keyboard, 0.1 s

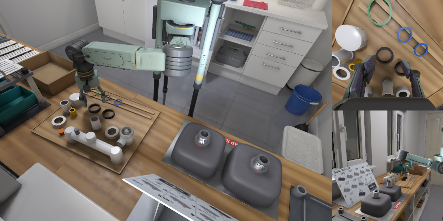R -287 591 612, 1 100 0, 97 -1 25, 68. Base. Camera 659, 5 72 69, 100 -7 0

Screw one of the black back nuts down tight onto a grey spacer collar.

> a1 w1
